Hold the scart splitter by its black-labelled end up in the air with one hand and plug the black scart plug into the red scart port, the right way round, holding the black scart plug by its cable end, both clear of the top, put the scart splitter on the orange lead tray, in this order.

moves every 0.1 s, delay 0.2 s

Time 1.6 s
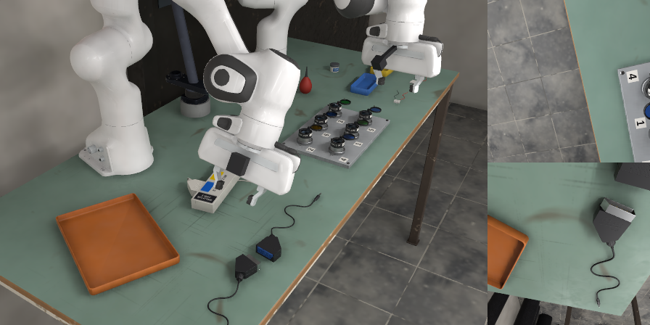C532 R498659469465588469583515447064e445541553 L597635557499599486431510572080e539555665

R518545489488514500500
R515534491492508500500
R509523494496503500500
R506511497e511510500
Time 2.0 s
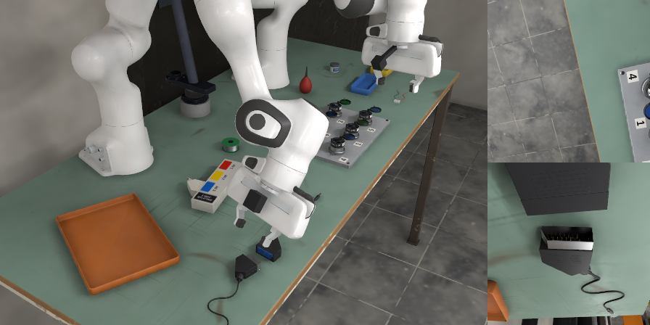C532 R506679464455582464565502424064e467556546 L597635557499599486431510572080e539555665

hold
R501500500
hold
hold
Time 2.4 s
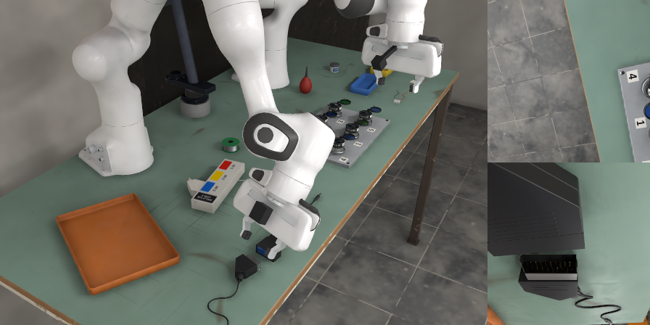C532 R508684463455581462564500424064e473561545 L597635557499599486431510572080e539555665

R498503501
R494508502
R491516503500499500500
R489522503
R490524502500499500500
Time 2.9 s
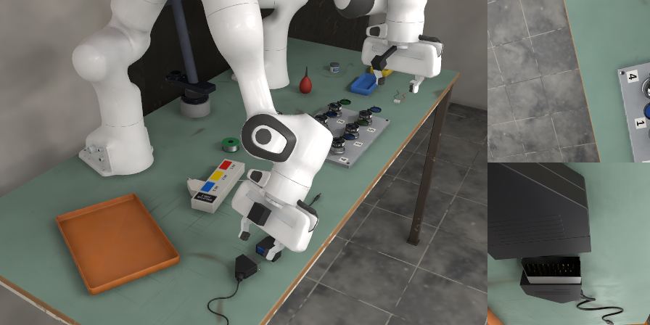C532 R507685463455581462565500424064e473562545 L597635557499599486431510572080e539555665

R494520500
R498515499
R499511499
R499506499
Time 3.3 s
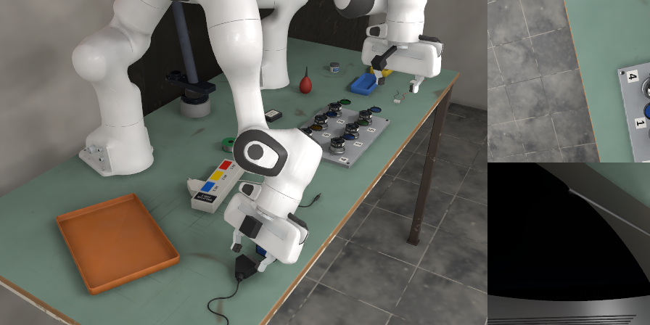C532 R503695464455581461566500425064e476566543 L597635557499599486431510572080e539555665

hold
hold
R500500500500500500460
R500500500500500500460
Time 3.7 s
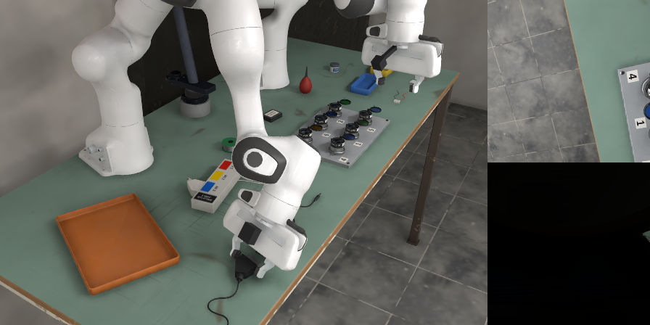C532 R503698463456581461566500425064e477568542 L597635557499599486431510572080e539555665

R500500500500500500460
R500500500500500500460
R500500500500500500460
R500500500500500500490
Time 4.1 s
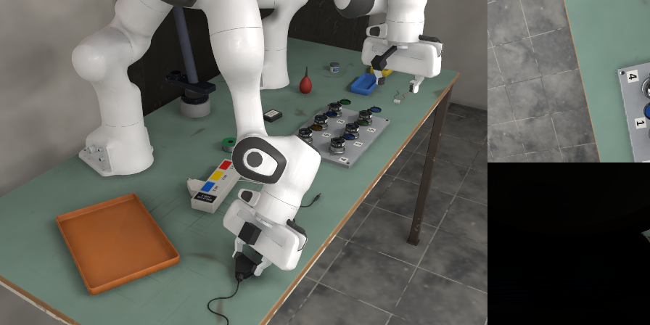C532 R503698463456581461566500425047e477568542 L597635557499599486431510572080e539555665

R500500500500500500490 L500500500500500500497
R500497500500500500490 L499500500
R500491501 L498500500499501500484
R500481501500501499500 L494499500498504501500
R500472502500502498500 L489498501497507502483
R501465505500505495500 L484496501495511502500
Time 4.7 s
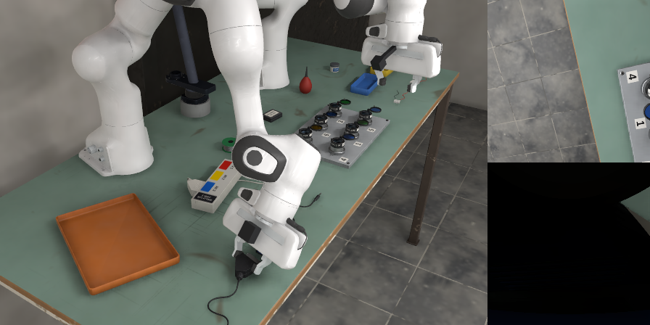C532 R503696464456581461566500425047e477567542 L597636557499599485432510572064e539555665

R502461511500510491500 L480496502493513503490
R501461517500516486500 L477496503492514503500
R501464522501522482500 L476496503492515503500
R502467525502525480500 L476496502492515503500
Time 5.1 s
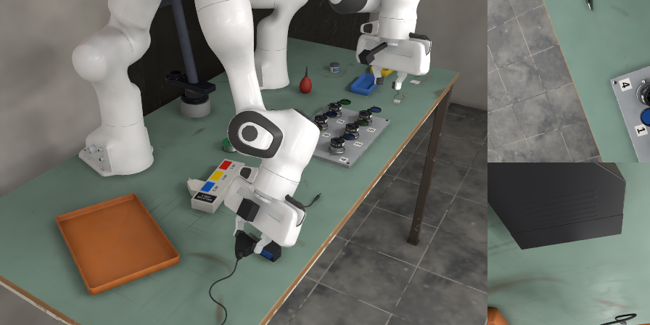C532 R503682466459584464559494420047e468556546 L590634557493597479443514581040e539551669

R503468526503527480500 L477496502491515502500
R502470526505528481500 L476496502491515502500
R502472526506528482500 L476495503491514502500
R502474527507529483500 L476496503490514501500
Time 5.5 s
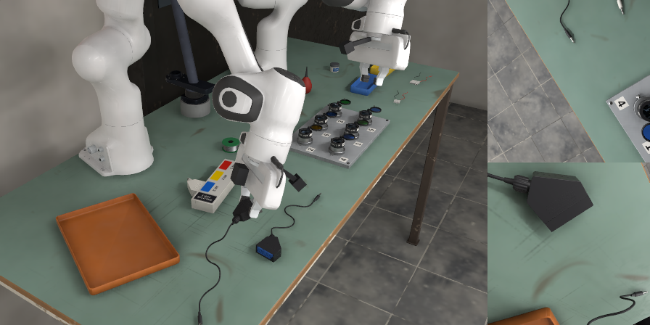C532 R504667477475594477523483404047e452544552 L580633559484594469463523590040e538547675

R503474527509529484500 L477496502490514501500
R502476526511529485500 L477496502490513501500
R502477526512529486500 L477495502489513501500
R503479527513530488500 L476495502489513500500
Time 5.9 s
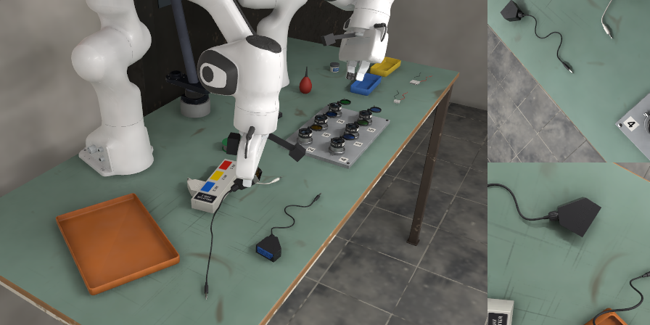C532 R505655488494600494477492403047e437538558 L569631560475588460483537591040e537544680

R503480527515529489500 L476497503489513499500
R503482527516528490500 L476496503489513499500
R502483527518528491500 L476496502489512499500
R502485527520528493500 L477495502488512499500
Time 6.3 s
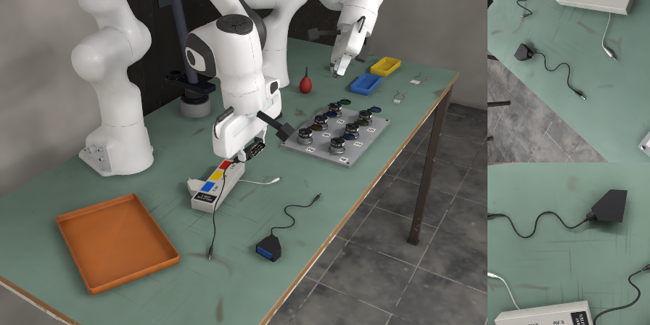C532 R506646500515598510438517424047e424535564 L559629561466580451501552585040e535542685

R503486526520527494500 L476496502488512499500
R503487527522526495500e478501504 L477495502487511499500
R502488527523525496500e478502503 L475496503487511498500
R502490526524524497500 L476496503487511497500
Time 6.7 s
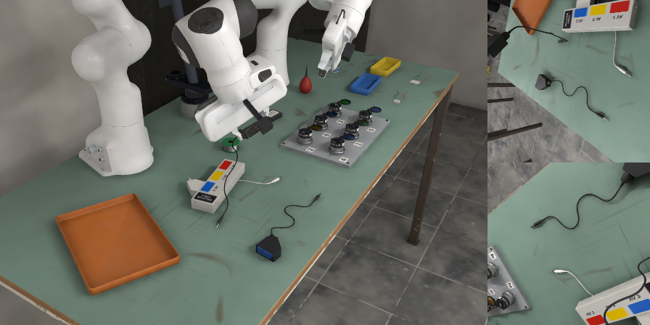C532 R507639511534590526417542464046e414535568 L549627562458571444517567573040e534540688

R502492526525522498500 L476495502487511498500
R502494526527521499500 L477495502486510498500
R502495526528520500500 L477496503486509497500
R502497527528519501500 L476496502486509497500
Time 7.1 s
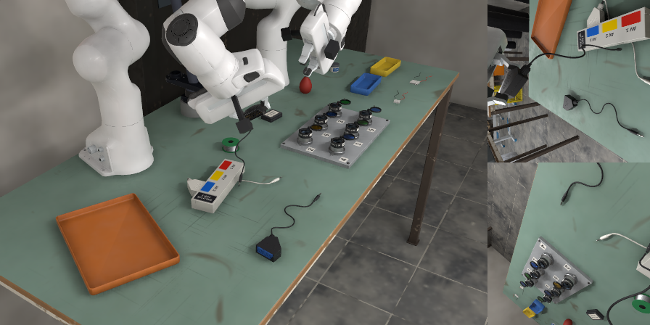C532 R508635523551576540414550513046e405536570 L538625563450561438530579553040e532539691

R502498528528517501500 L477496501487508497500
R502500529525514501500 L478500498489507497500
R502501528520510501500 L478503493491505498500
R501503524514506501500 L480507489495503499500
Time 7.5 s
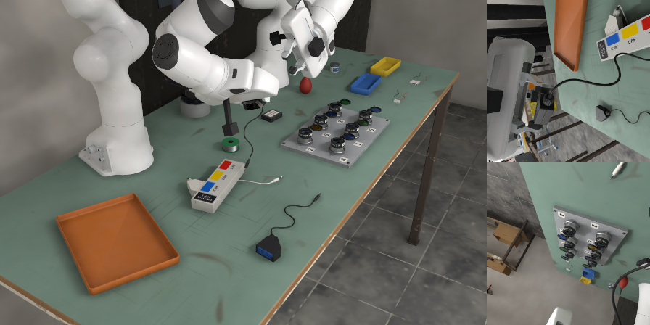C532 R509633535564557551424534556046e401537570 L528623564444549433540586531040e531538693

R500503518508503501500 L483508486498502500500
R500501510504502501500 L488508487499501500500
R500501504 L492506491
L496503496
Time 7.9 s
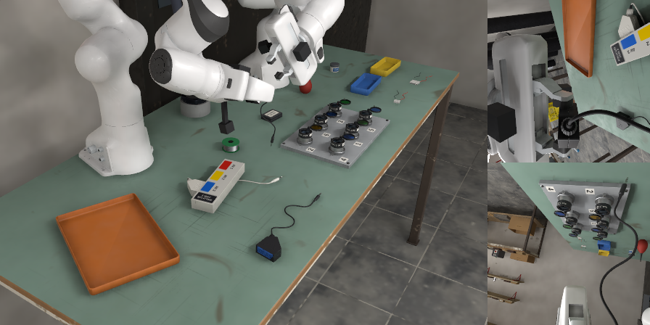C532 R510634545569546555431519570046e398537570 L519626559441544432543588520040e530540688

R500500500500499500500
hold
L500500500
hold
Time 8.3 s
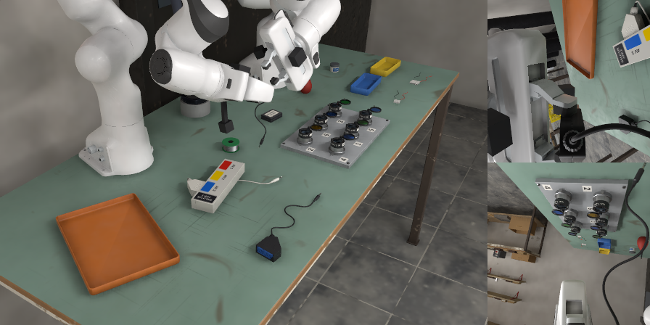C532 R510634546569546556431518571047e398537570 L517627557441544432543588520040e530541686

hold
L498502497
L495504495
L491507491
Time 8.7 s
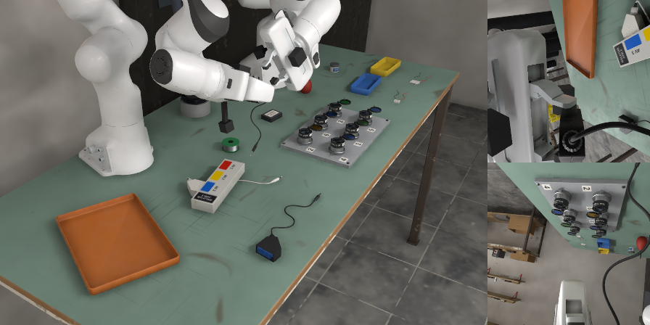C532 R510634546569546556431518570047e398537570 L517627557441544432543588520040e530541686

L489508488499499500500
L489509488
L491507489
L494505492
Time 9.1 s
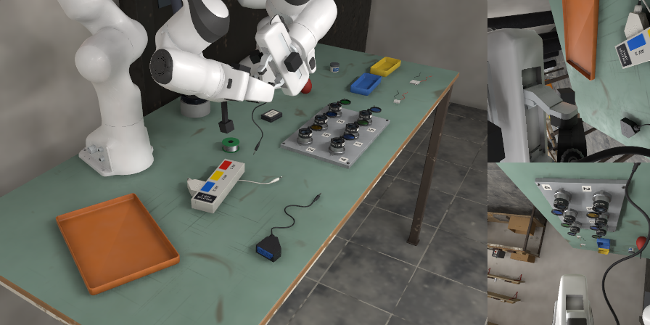C532 R510634546569546556431518570047e398537570 L514630553442544432543588520040e529543681

L496503496
hold
hold
hold
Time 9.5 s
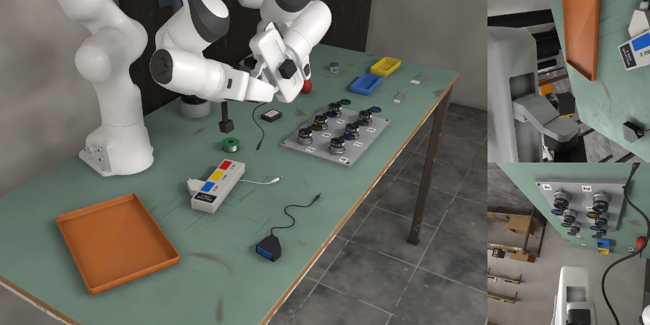C532 R510634546569546556431518570047e398537570 L510632550442544431543588520040e529545678

L500500500500500500460
hold
hold
hold
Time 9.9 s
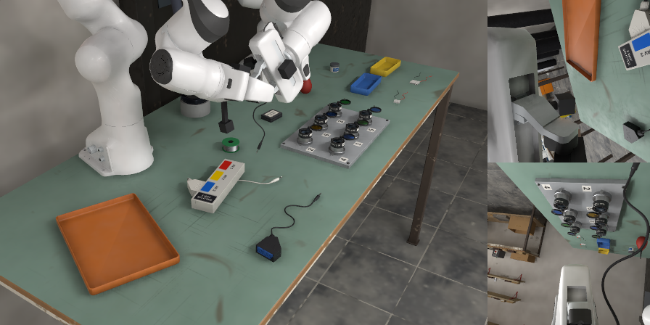C532 R510634546569546556431518570047e398537570 L510632550442544431543588520040e529545678

hold
hold
hold
hold
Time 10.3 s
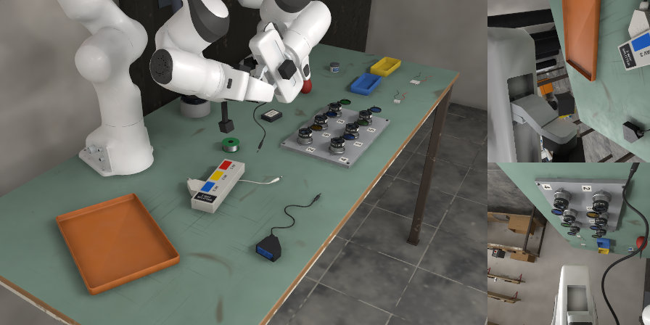C532 R510634546569546556431518570047e398537570 L510633550442544431543588520020e529545677

hold
hold
R500500500500500500517
hold
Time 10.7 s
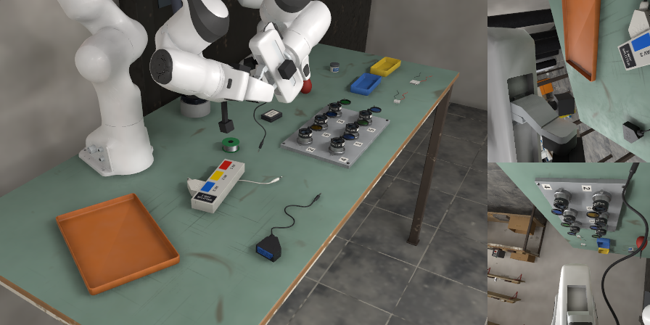C532 R510634546569546556431518570047e398537570 L510633550442544431543588520020e529545677

hold
hold
hold
R497498497
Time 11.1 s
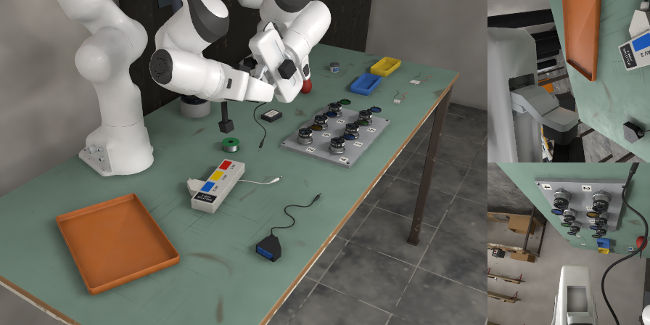C532 R510634546569546556431518570064e398537570 L510632550442544431543588520020e529545678

R493496494500500500506
R487492490499500499500
R482489488498498499508
R479489489495493499500
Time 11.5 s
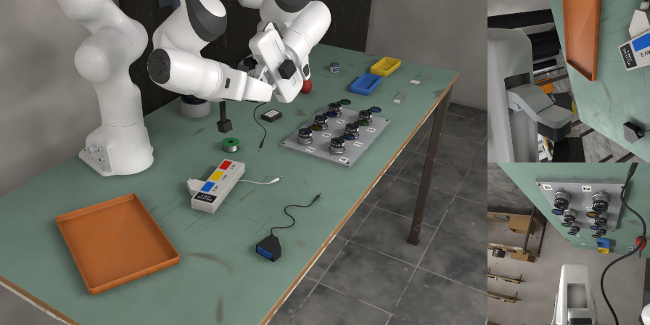C532 R509633545569546556431518570067e396538571 L510632550442544431543588520020e529545678

R478492493491488498504
R479497498486482497500
R480502504483477496500 L500500500
R482505506482473495500e496502499 L501500500500499502500
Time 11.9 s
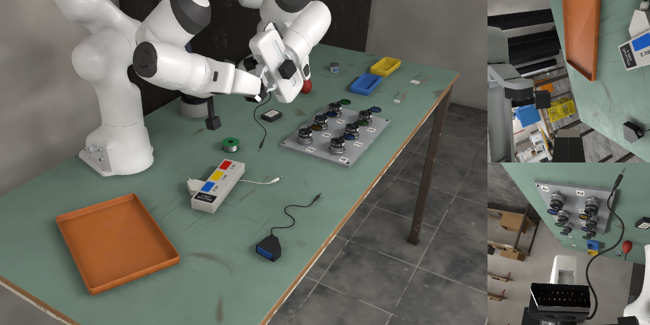C532 R500629541565549558425525562079e389540576 L510632550442544431543588520020e529545677

R483507505482472495500 L503500500501498504500
R483509503482472495500 L506500502503495508500
R483510502482472494500 L508499503504492513500
R483510500483471494500 L511498504505489519500
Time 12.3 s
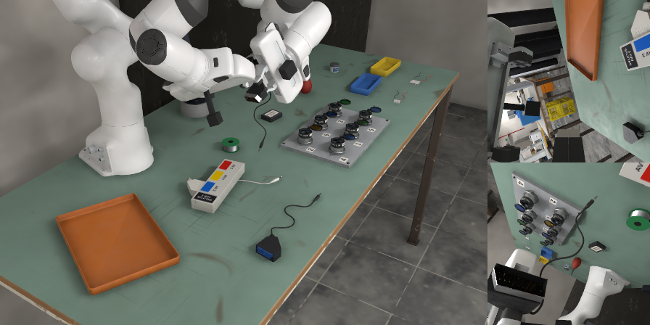C532 R492631542546561565412543521079e387541576 L511632550442542431540589521020e529545677

R484511498484471495500 L514498505506487523500
R485512496485470495500 L516499506506487525500
R485514495486470494500 L515499505506488526500
R486515493486470494500 L516499505506489526500
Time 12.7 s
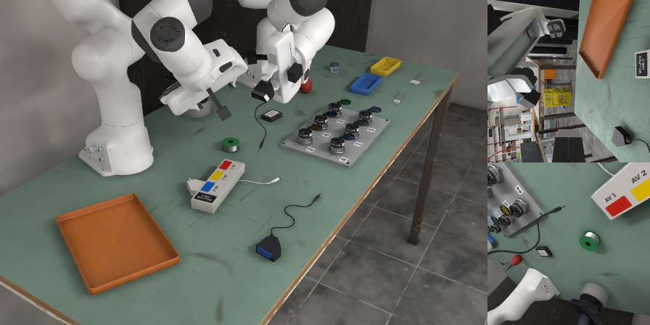C532 R484635542525575562418550472079e387541576 L516632552443533424511594533020e531544679

R488516491486470495500 L515498506506490527500
R489517490487469496500 L516498506506491528500
R490518490488469495500 L515498506505492528500
R492519489488469495500 L516499505504493528500
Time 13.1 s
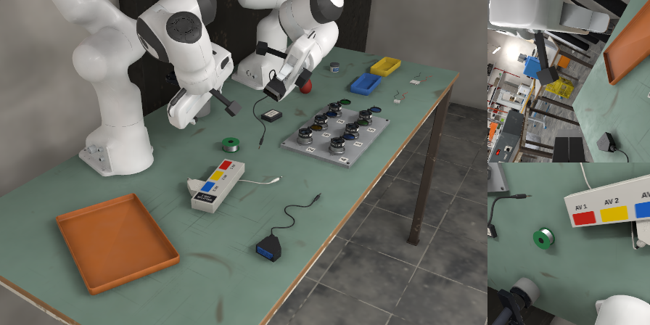C532 R478641539506586551446546430079e389541574 L522631554447518417467585540020e534543681

R494520487488469496500e508497492 L515499506504494528500
R496521487488469497500 L515499506504496528500
R497522487489468496500 L515498506503496529500e503502497
R499523487490468497500 L516499506503497529500
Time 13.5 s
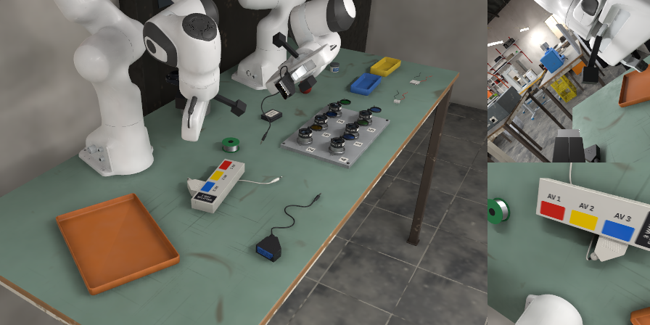C532 R475649534491593535489534406079e392539571 L529631556453503412430559540020e536544681

R501525486490468497500 L516499506502498529500
R503526487489468498500 L516500506502499529500
R505526488489468498500 L515499506501500529500
R507527488490468498500 L516498506501501529500
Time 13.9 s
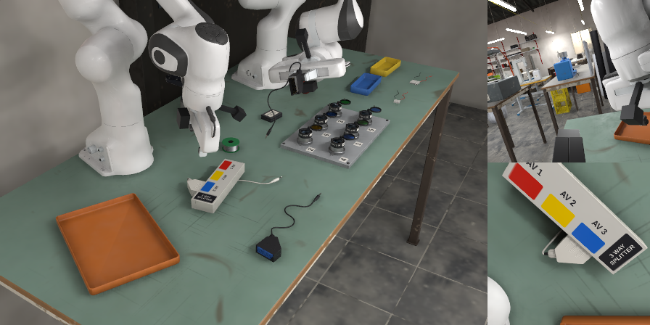C532 R474659528484598514536519409079e399537568 L536630559459488410410520538020e538544680

R508528489490469498500 L516499506500502529500
R509527491491471499500 L514499505499502527500
R509524493492475499500 L512499505499502523500
R507518495494481499500 L509500504500502516500
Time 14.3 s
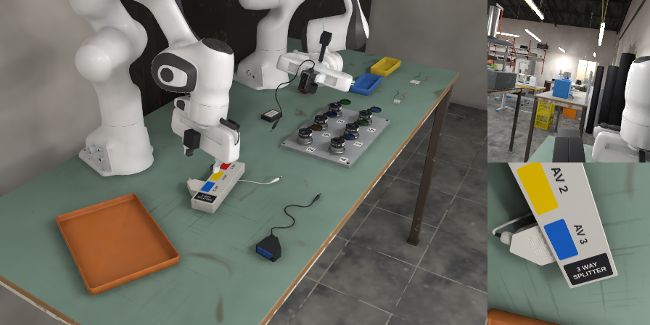C532 R477671522485599491575505435079e415535564 L543629561466474409411477540020e542546677

R504512498496488500500 L506500502500501510500
R502506499498494500500 L502499501499500505500
hold
L500500500
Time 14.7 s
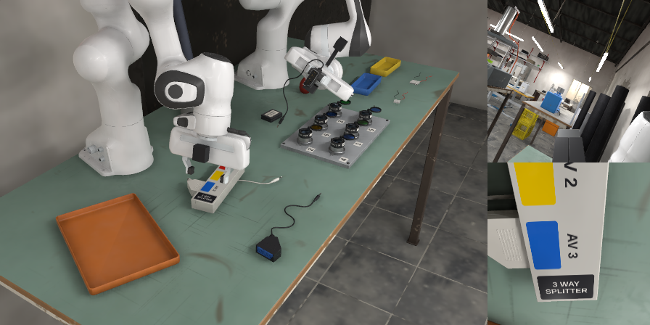C532 R479679520490597478591500460079e429536560 L547629563472466410421455542020e545548676

hold
hold
R501500500
hold
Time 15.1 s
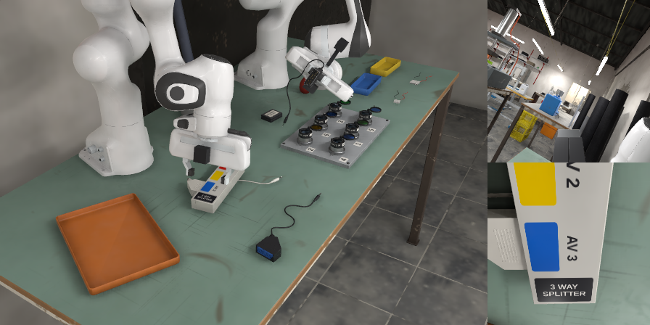C532 R480679520491597478592500461079e430536560 L547629563473465410422454542020e545548676

R499505500
R498512499
R497521498501499500500
R497527498
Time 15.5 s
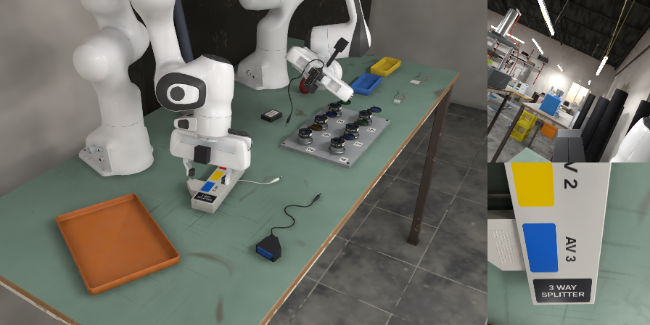C532 R480680520491597478592500461079e431537560 L547629563473465410422454542020e545548676

R497528499
R498525500501500500500
R500520501e533516495
R500515502
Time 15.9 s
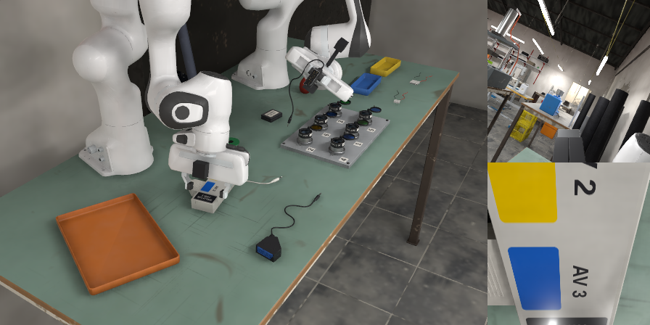C532 R478690519491597478592500461079e447542553 L547629563473465410422454542020e545548676

R501509502
R501506502
hold
hold
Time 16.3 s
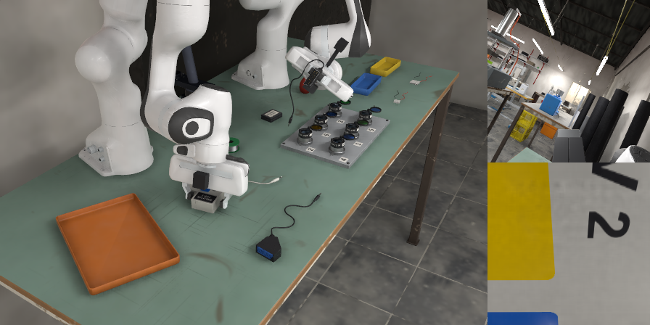C532 R479697520491597479592500461079e458547552 L547629563473465410422454542020e545548676

hold
hold
R500500500500500500460
R500500500500500500460
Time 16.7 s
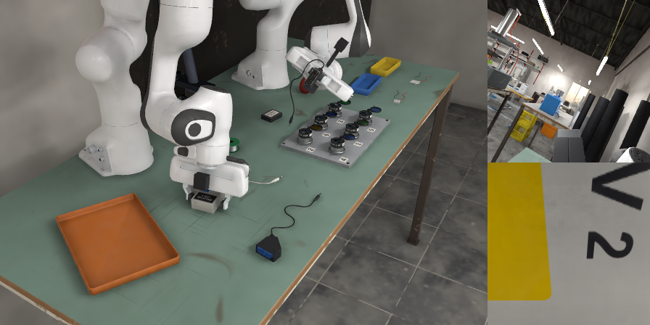C532 R479698520491597479592501462079e459548552 L547629563473465410422454542020e545548676

R500500500500500500460
R500500500500500500460
R500500500500500500490
R500500500500500500490
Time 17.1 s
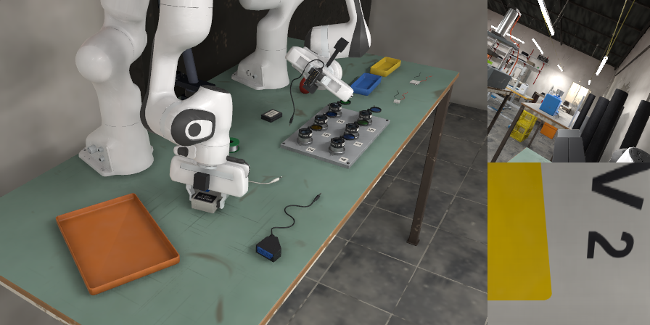C532 R479698520491597479592501462060e459548552 L547629563473465410422454542020e545548676

R500500500500500500490
hold
R500498500
R500494500
R501486500
R501475500
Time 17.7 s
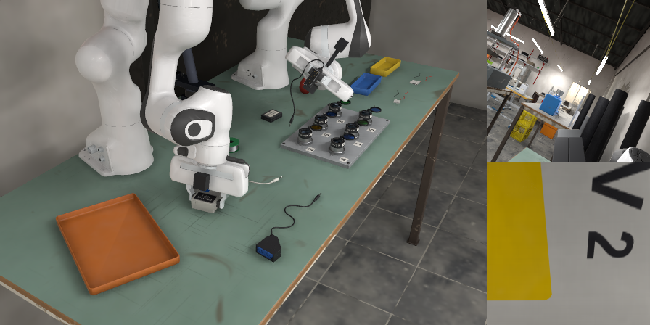C532 R479698520491597479592501461060e459548552 L547629563473465410422454542020e545548676

R503466499500501499500
R507461498499503498500
R514460496499506497500
R524460493498509494500
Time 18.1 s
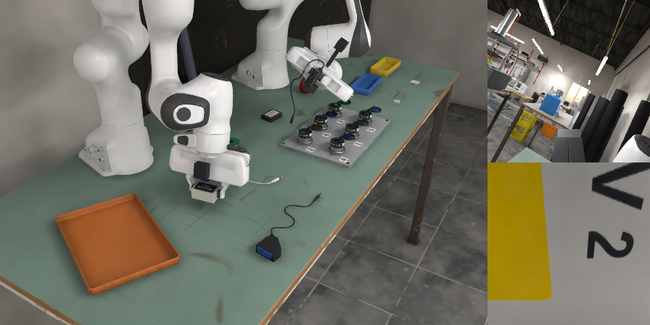C532 R479688520491597479592500461060e443540555 L547629563473465410422454542020e545548676

R532462491497511492500
R537463489496513491500
R539463489496515490500
R538463490496516488500
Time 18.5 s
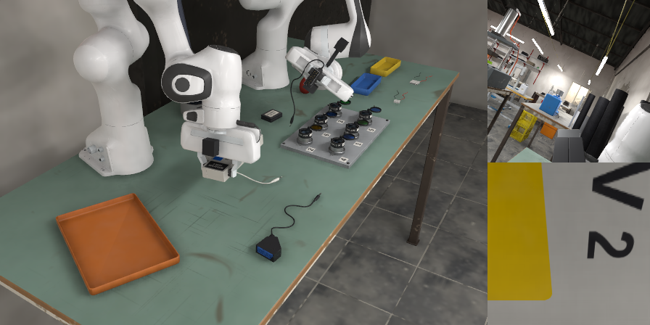C532 R489671517496597476586491450060e426535563 L547629563473465410422454542020e545548676

R537463492496516486500
R536463493496518485500
R534464496497520484500
R531466499498520482500 L501500500500501501500
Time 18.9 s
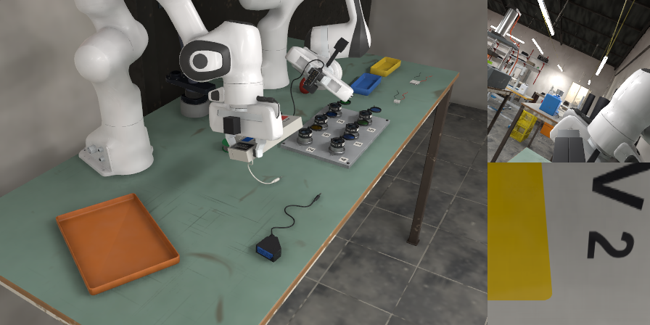C532 R505655513506595470569474432060e421535566 L547629563473465410422454542020e545548676

R527469503498521481500 L503498500500501503500
R521472506499521480500 L507496501500502505500
R515478511500521479500 L511493502500502507500
R507483515501520478500 L515491502500503511500
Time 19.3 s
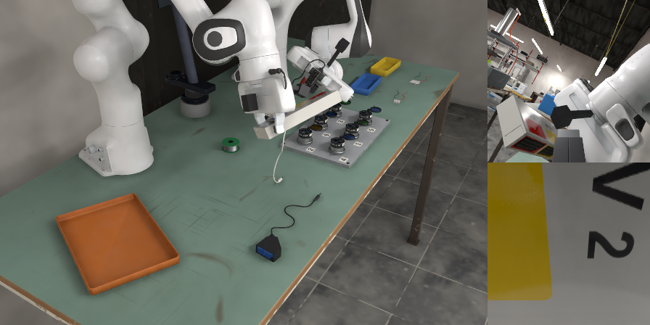C532 R519641512519590462534457416060e419535568 L548629563473464411423452543020e546548676

R500489520502518480500e486501512 L516488500500504512500
R495494522503515483500 L514487497500504511500
R493498521502511488500 L510487491500503509500
R493500516501506493500 L504487484500501506500
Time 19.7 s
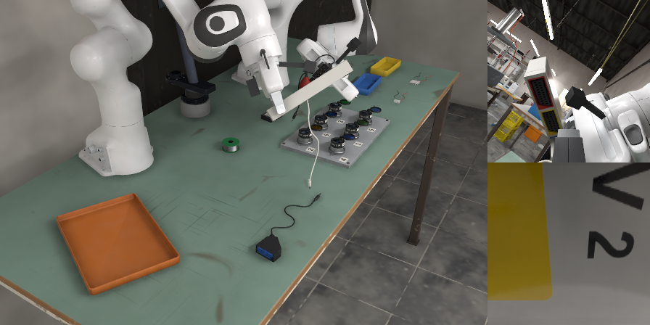C532 R523633518534582454492453412060e414535574 L553625564474461412433441546020e547548677

R494500510501503496500 L499487479499500503500
L495488477500500501500
R499500501 L495490480
L496492486
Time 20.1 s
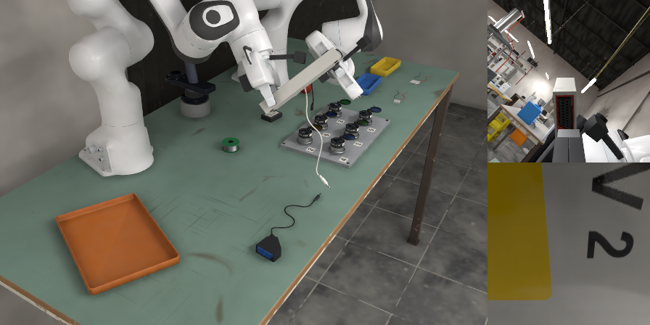C532 R520632526539578451476457413060e409535579 L556619557475458413441436548020e547548676

L498496492
hold
L499500499
hold
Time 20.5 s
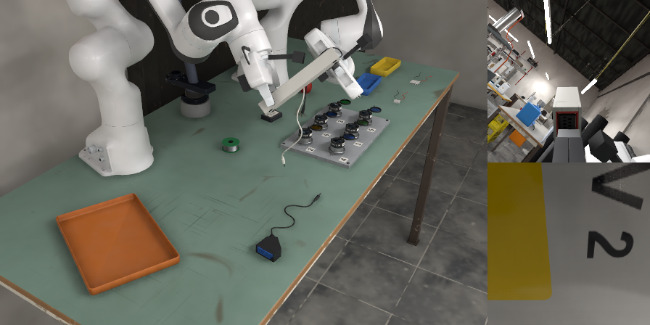C532 R519632526538578451476457413060e409535579 L554616551475458413441435548020e547549675

hold
hold
hold
hold
